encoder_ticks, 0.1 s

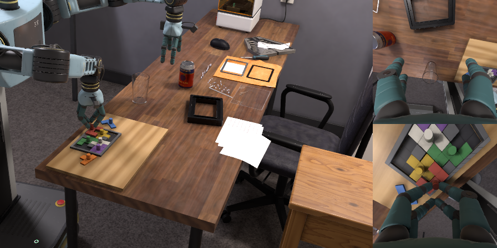R joints 102 21 -114 118 90 -68 -119, 339 -26 798, 0 0 -100, -83 -56 0, 8, tips 18 -10 130, 19 14 130, -19 6 130, -19 -6 130. L joints 105 39 -92 71 99 -101 123, 561 247 990, 0 0 -100, 0 -100 0, 112, tips 19 66 131, 19 -66 131, -19 -66 131, -19 66 131. Torso joints 605. Base. Camera 839 -1372 1659, -10 85 -51, 98 17 9
3203,2284,751,3392,3076,1280,694,8,18,-10,130,19,14,130,-19,6,130,-19,-6,130,3240,2490,1003,2861,3169,902,3449,112,19,66,131,19,-66,131,-19,-66,131,-19,66,131,605,0,0,2048

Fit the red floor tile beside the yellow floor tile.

3196,2280,746,3388,3068,1285,696,0,18,-2,127,19,1,125,-19,-5,125,-19,5,125,3240,2490,1003,2861,3169,902,3449,112,19,66,131,19,-66,131,-19,-66,131,-19,66,131,605,0,0,2048
